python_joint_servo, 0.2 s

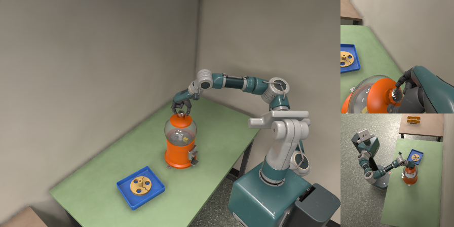R joints 119 37 -99 92 101 -64 18, 584 -42 1174, 0 -3 -100, 79 62 -2, 26, tips 15 18 124, 15 75 126, 7 44 74, -10 41 66, -21 40 59. Torso joints 687. Base. Camera -162 555 1910, 64 -46 -61, -59 -81 -1
arm.servo_j([2.074, 0.653, -1.729, 1.609, 1.762, -1.113, 0.315])
arm.gripper.move(0.026)
arm.move_thumb(0.015, 0.018, 0.124)
arm.move_index(0.015, 0.075, 0.126)
arm.move_middle(0.007, 0.044, 0.074)
arm.move_ring(-0.010, 0.041, 0.066)
arm.move_little(-0.021, 0.040, 0.059)
torso.move(0.687)
base.move(0.000, 0.000, 0.000)

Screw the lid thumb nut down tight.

arm.servo_j([1.886, 0.634, -1.505, 1.427, 1.969, -1.246, -0.304])
arm.move_index(0.016, 0.075, 0.126)
arm.move_ring(-0.010, 0.040, 0.066)
